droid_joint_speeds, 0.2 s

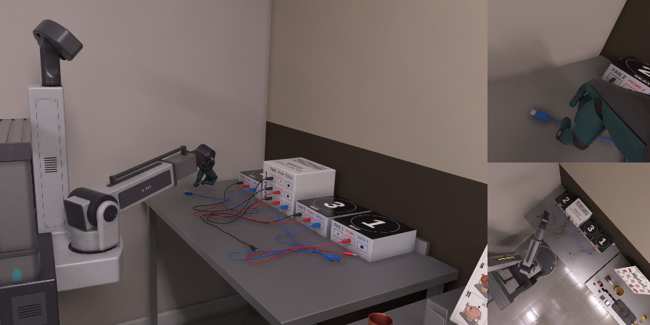R joints -32 98 114 24 -66 -1, 571 445 50, -29 28 -92, 79 61 -7, 9, tips 17 28 104, 18 68 105, 7 36 87, -9 31 78, -18 32 70. Torso joints 452. Base. Camera -96 -1541 683, 40 89 -24, 92 -40 3

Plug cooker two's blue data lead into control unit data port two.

[-0.01, -0.04, 0.029, 0.29, -0.22, -0.57, 0.90, 0.000, 0.000, 0.000, 0.000, 0.000, 0.000, 0.000, 0.000, 0.000, 0.000, 0.000, 0.000, 0.000, 0.000, 0.000, 0.000, 0.000, 0.000, 0.00]
